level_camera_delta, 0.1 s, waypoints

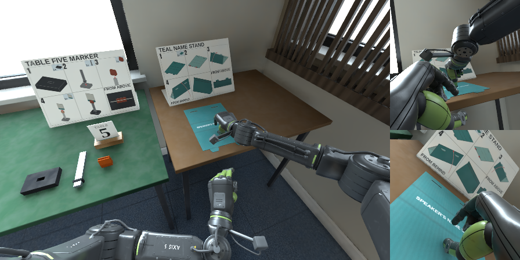R 104 511 537, -8 90 43, -30 -43 85, 13, tips 16 28 124, 15 69 125, 6 43 74, -10 40 66, -21 39 60. L 130 501 281, 45 49 74, 23 74 -63, 17, tips 15 -24 124, 15 -69 126, 6 -43 75, -10 -40 66, -22 -39 60. Base. Camera 535, 0 70 72, 100 0 0

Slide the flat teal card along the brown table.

R507503481499500500507t500494501i500500500m500500500r500499500l501500500 L500500500500500500501t500500500i500500500m500500499r500500500l500500500 B500501499
